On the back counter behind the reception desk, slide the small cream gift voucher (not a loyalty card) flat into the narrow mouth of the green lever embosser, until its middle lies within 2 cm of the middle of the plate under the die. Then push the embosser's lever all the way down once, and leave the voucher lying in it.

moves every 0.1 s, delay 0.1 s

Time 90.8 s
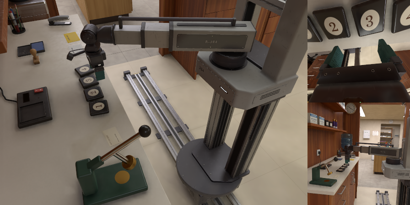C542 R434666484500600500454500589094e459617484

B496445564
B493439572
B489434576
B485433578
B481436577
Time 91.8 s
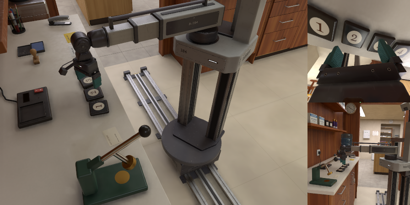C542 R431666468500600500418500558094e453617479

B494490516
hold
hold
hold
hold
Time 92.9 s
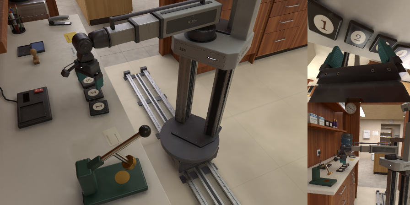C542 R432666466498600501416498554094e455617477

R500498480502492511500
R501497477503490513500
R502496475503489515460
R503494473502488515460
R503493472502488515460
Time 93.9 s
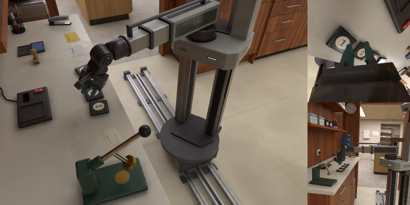C542 R434661442454589499413455521026e476617459

R510487470501487514500
R512486469500486514500
R513486469500486514500
R515485470500486514500
R516485470501486514500
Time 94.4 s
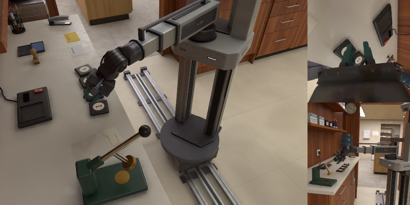C542 R440654428436576488423436501026e488617452

R518485470500486513500
R519484469500486513500
R521484470500486513500
R522484470500486513500
R521486474500487511500
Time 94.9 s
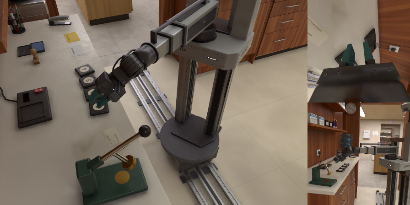C542 R449647413426561472441421485026e500617447

R519488478500489509500
R514491485500492507500
R509493490499495505500
R505496495499497503500
R502498497
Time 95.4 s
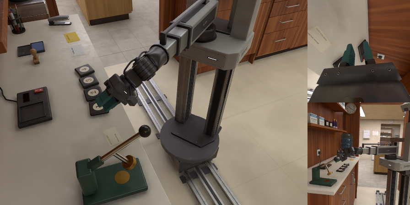C542 R456642405423551462454414477026e506617445

R501500499
hold
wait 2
R500502500
R500507500e500506500
R500514500e500514500
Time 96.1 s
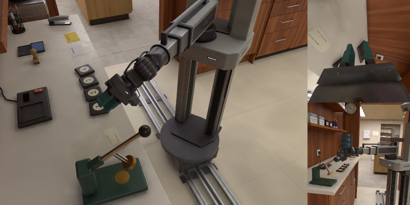C542 R456642404423551461455414477026e506618445

R500521500e499520500
R500528500e499524500
R500533500e498526499
R500531500e498525499
R500530500e499525500
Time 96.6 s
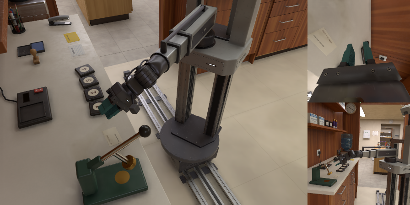C542 R456654404424552461453415476026e506629445

R500529500e499525500
R500529500e499525500
R500528500e500525500
R500529500e499525500
R500529500e500525500
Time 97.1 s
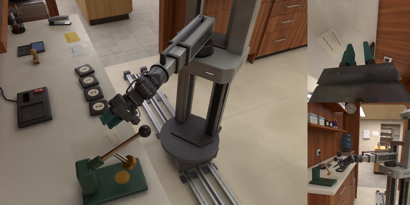C542 R456666404424552461453415476026e506642445

R500526500e500525500
R500521500e501524501
R500513500e501515501
hold
hold
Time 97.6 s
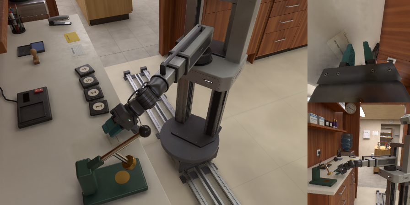C542 R456676404423551461455414477026e506651445

hold
hold
hold
R500501500501500499500
R500504499502500497500
R500506499502499496500
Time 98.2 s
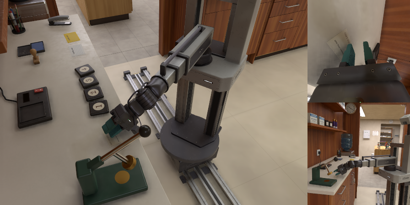C542 R456676404424552461454415476026e506651444

R499506500502500496500
R499506500502500497500
R500505500502500497500
R500505500501500497500
R500499500499500501500
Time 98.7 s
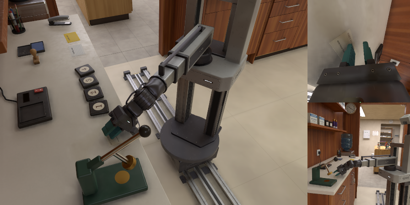C542 R456678404427557463449418474024e504651444

hold
hold
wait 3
R500501500501500499500
R501502500
R506502503501501499500
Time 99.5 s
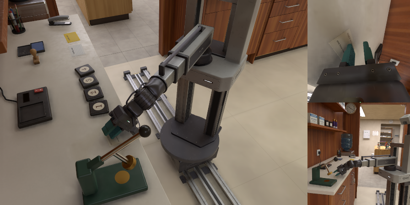C542 R456678404426556462450417474025e505651444

R513501506500502499500
R522501510500503499500
R528501512500504499500
R531501514500504499500
R531502514501504499500
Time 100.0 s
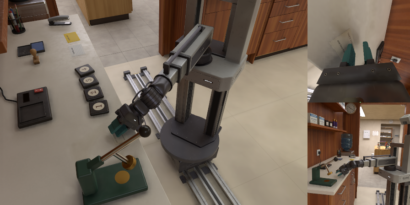C542 R464678408425556465449417476024e514651447

R526502512501503499500
R520502509501503499500
R512501505
R507502503
hold
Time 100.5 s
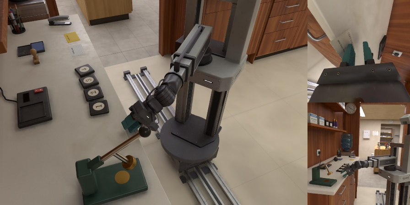C542 R474678412423556469448417478025e522651450

R502501501
hold
hold
hold
R502497501499500502500
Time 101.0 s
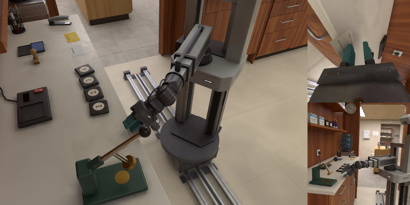C542 R475678412424557469448418478025e522651450

R505493502498500504500
R512493504498500505500
R519495507
R523500508500499500500
R523504508501499498500
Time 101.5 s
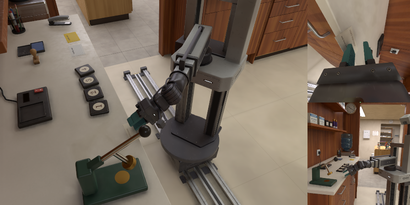C542 R481676415421552468452415480026e528651454

R516510506502499494500
R508514503504500491500
R500516499505500489500
R495514497505500489500
R491510496503500492500
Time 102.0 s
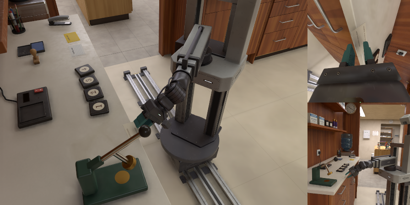C542 R485682416429564471441423475026e528651453

R489506496
R492499497499500501500
R495493498498500505474
R498488499496500509500
R499485499496500510500
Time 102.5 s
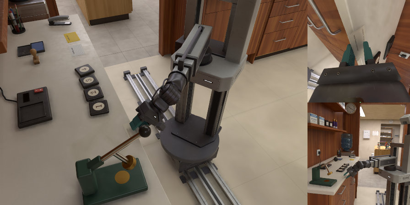C542 R481681414428562470443422476026e526651452

R499486499496500509500
R498488499497500507500
R498494500498500504500
hold
hold
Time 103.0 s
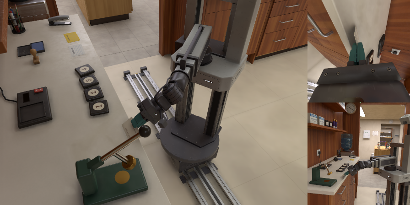C542 R481676414422553467451415479000e527650453

hold
R498495495499500504500
R496489489497500508500
R499485474496501510500
R505485461496502509500
R513487450497502507500
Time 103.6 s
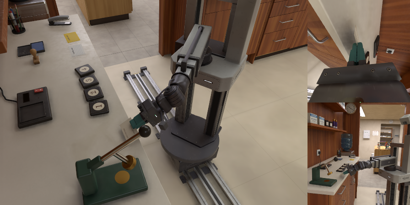C542 R480672406416543466460410483000e529651446

R518491447498503505500
R521496446499503503500
R522498446
R520500445500502500500
R518501446500503499500
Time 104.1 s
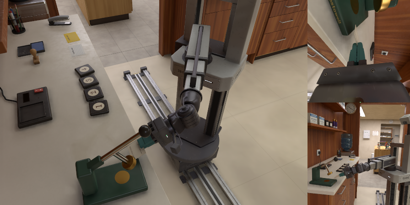C542 R490669380413539469463408486000e537650419

R510502454
R502502466500501499500
R496501481
R495501491
R497501498500500500500
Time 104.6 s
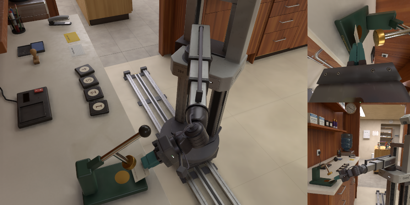C542 R491670365413540471462408487000e538650403

hold
hold
R492502495500500499500
R484503490
R481504489501501498500
R486505493501501497500
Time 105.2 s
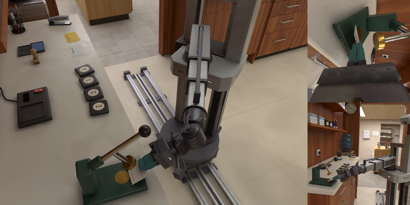C542 R487671362413541472461409487000e533651400

R491504497501500497500
R494503499501500498516
hold
R499500499500500499500
hold
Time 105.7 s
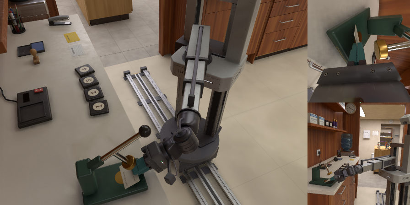C542 R484672361415544473458410486000e530651399

R500500500
hold
hold
R502501500
R504502501501500499500
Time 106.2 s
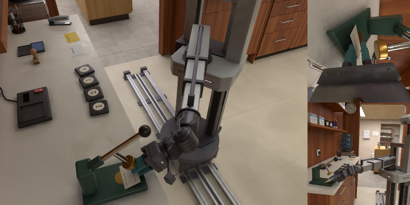C542 R484672361415545473457411486016e530651399

R508502503
R511501504
R512500504
R511499503
R503498500499500501500
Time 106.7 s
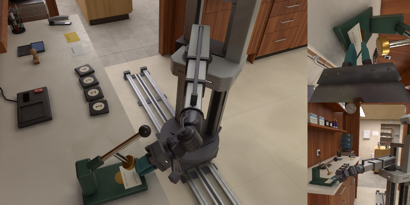C542 R488673363415546473456411486016e534651400

R495497498499500502500
R490498497
R490499497
hold
R497500499
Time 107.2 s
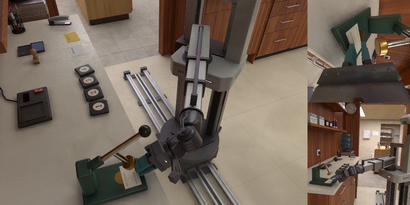C542 R486672362415544473458410486016e532651399

hold
hold
R499501500
R497502499500500499500
R495503499
R495503499501500498500
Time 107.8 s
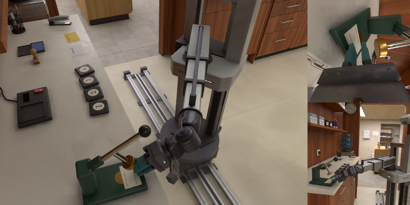C542 R485672361415545473457411486016e531651399

R497504499501500498500
R499504499501500497500
R500500500500500500500
hold
hold
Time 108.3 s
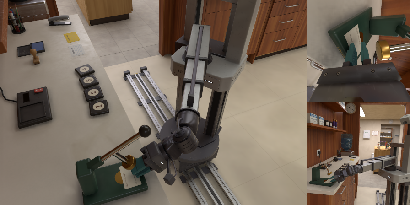C542 R484673361416546473456411486016e530650399

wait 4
R499501499
R497501499500500499500
R493502498
R489501497
R487501496
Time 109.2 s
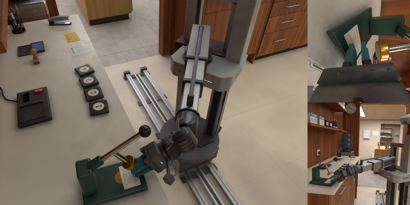C542 R483673361416547473455412486015e528650398

R487501496
R490501497
hold
R498498499500500502500
R502494500499500504485
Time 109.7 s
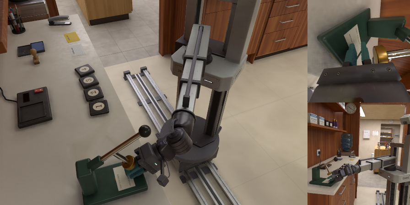C542 R479673360416547473455412486015e526650397

R514492504499500505500
R527492509498500505500
R538488513498500507500
R543482514497500511500
R541477513496500514500
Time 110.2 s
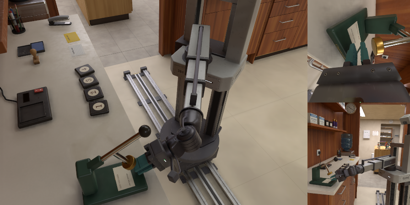C542 R489669363412538472464407488003e539650402

R535476511495500514500
R521483507496500510500
hold
R501498500
hold
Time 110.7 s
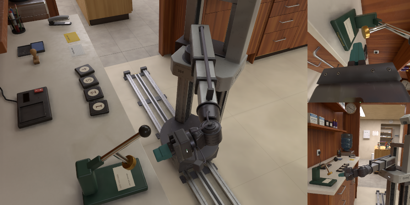C542 R501661367407522470479403493000e548650406

hold
R500498500
R500494500e500494499
R500487500e500488499
R499480500e500481499
R499474500e500476499
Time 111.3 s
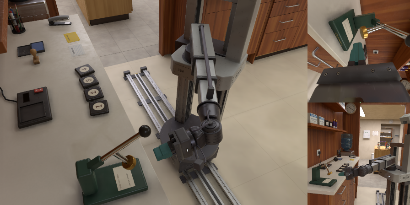C542 R501658367407522470479402493000e548646406

R500469500e501475499
R500467500e501474500
R500470500e501475499
R500471500e500475499
R500472500501500498500e500475499
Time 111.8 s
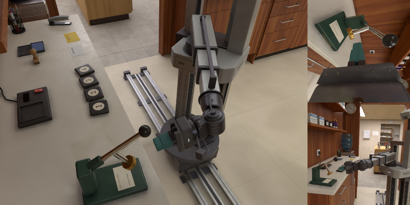C542 R501645367407520470481402494000e548634406

R500472500e500475499
R500471500e500475499
R500472500e500475499
R500472500e500475499
R500472500e500475499
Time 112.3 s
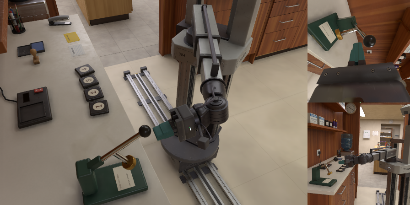C542 R501632367407520470481402493000e549621406

R500472500e500475499
R500476500e500475499
R500482500e500479499
R500490500e500488499
hold
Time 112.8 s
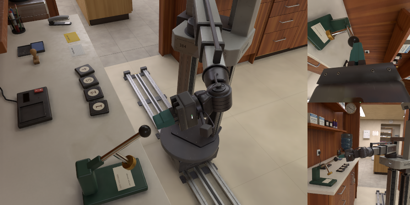C542 R501622367407522470479402493000e548611406

hold
R495497499499500502500
R489494497498500504500
R480494494
R476499492500500501500
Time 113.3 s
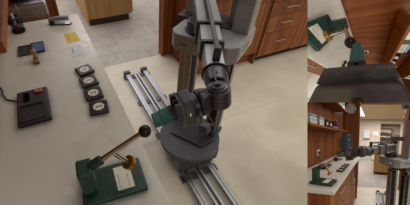C542 R498620366407519470482402494000e546611405

R479507493502500496500
R488513496503500492500
R499517500503500490500
R506518502503500489500
R509523503504500487500
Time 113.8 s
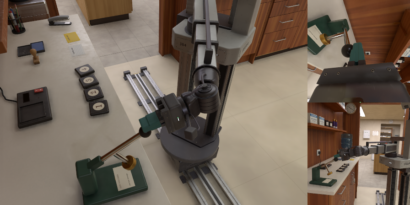C542 R492624364409528471473404491000e540611403

R510527503505500485500
R509529503506500483500
R508531503506500481500
R506531502506500481500
R505530502507500480500
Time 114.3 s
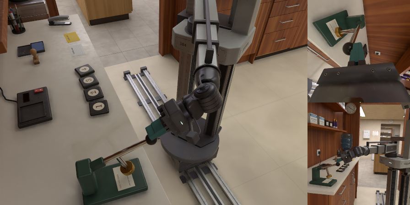C542 R497636366418551474451414485000e540611403

R503528501507500481500
R501525501506500483500
R500519500505500486500
R499514500504500489500
R498508500
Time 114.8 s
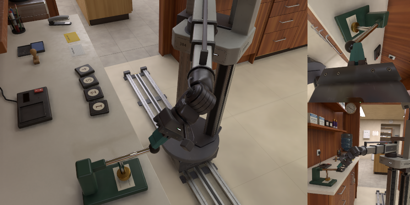C542 R499646366434572479431431478000e535611401

R498505500
hold
hold
R498506500502500496500
R498509500503500494500
R498509500503500493500
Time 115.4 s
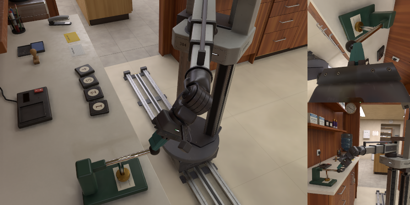C542 R499648366439577480427436477000e533611400

R498507500503500494500
hold
R498504500
hold
hold
R498496500499500505500
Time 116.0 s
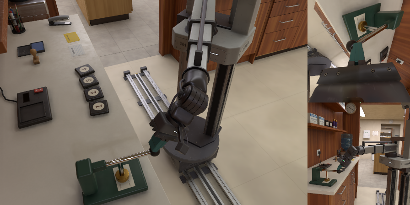C542 R499649366443580481424440476000e532611400

R497488499497500512500
R496481499496500517500
R495478499495501518500
R494476498495501519500
R493474498494501519500
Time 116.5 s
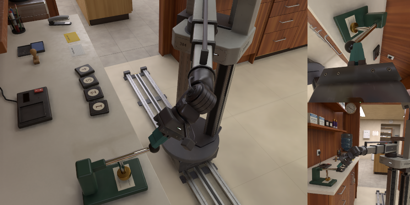C542 R498641366427564476440423481000e539611403

R491474497494500518500
R490474497495500517500
R489476497496501516500
R488477497496501514500
R488479497496500513500
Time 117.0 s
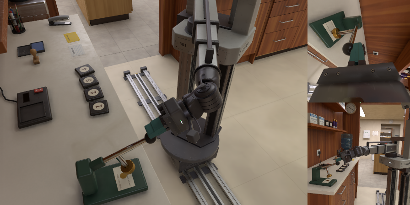C542 R495629365412537471464407488000e541611403

R489481497496500511500
R494484499497501510500
R503486502497501508540
R520491507499501505540
R535497512500500501540
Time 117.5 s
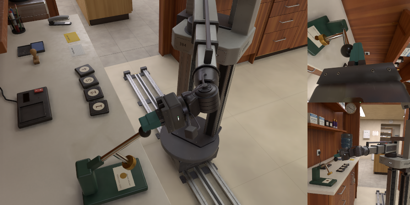C542 R493621365407521470480402494000e543611405

R543507514502500496540
R542516514503500491540
R537523512504500487540
R529525509505500485540
R517518505503500489540
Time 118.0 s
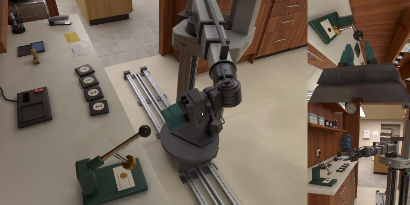C542 R512626371410532471469405490041e557611410

R507509502502500495540
R501503500500500499540
R500501500
R500500500500500500500
hold
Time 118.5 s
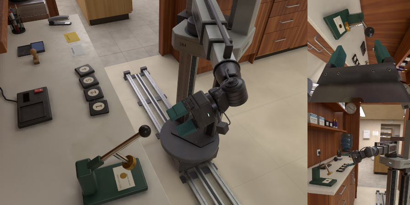C542 R515630372412539471463408488086e558611410

hold
hold
hold
hold
hold
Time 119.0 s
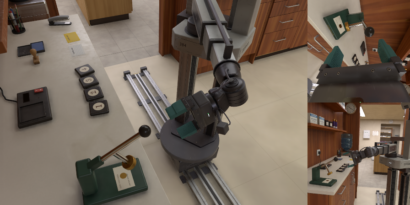C542 R515630372412538472463408488094e558611410

hold
hold
hold
hold
hold
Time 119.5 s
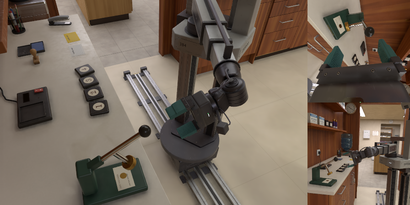C542 R515630372412538472463408488094e558611410

done
